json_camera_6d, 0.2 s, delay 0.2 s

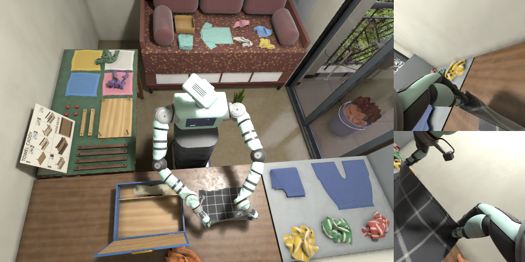R 73 584 1350, 26 80 54, 53 36 -77, 0, tips 11 35 105, 16 44 106, 4 40 106. L 349 551 1397, 3 51 86, -90 -37 25, 0, tips 9 -39 104, 17 -34 103, 8 -46 109. Base. Camera 1580, 9 -45 -89
{"right": {"position": [0.073, 0.584, 1.350], "rotation": [0.809, -0.487, 0.330, 0.529, 0.355, -0.771], "gripper": 0.000, "thumb": [0.011, 0.035, 0.105], "index": [0.016, 0.044, 0.106], "middle": [0.004, 0.040, 0.106]}, "left": {"position": [0.349, 0.551, 1.397], "rotation": [-0.441, 0.781, -0.442, -0.897, -0.365, 0.250], "gripper": 0.000, "thumb": [0.009, -0.039, 0.104], "index": [0.017, -0.034, 0.103], "middle": [0.008, -0.046, 0.109]}, "base": [0.000, 0.000, 0.000]}

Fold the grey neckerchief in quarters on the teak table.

{"right": {"position": [0.070, 0.565, 1.355], "rotation": [0.814, -0.478, 0.330, 0.527, 0.369, -0.765], "gripper": 0.000, "thumb": [0.015, 0.057, 0.097], "index": [0.017, 0.029, 0.099], "middle": [0.004, 0.032, 0.102]}, "left": {"position": [0.349, 0.537, 1.401], "rotation": [-0.449, 0.778, -0.440, -0.893, -0.372, 0.253], "gripper": 0.000, "thumb": [0.015, -0.056, 0.098], "index": [0.016, -0.028, 0.099], "middle": [0.005, -0.032, 0.102]}, "base": [0.000, 0.000, 0.000]}
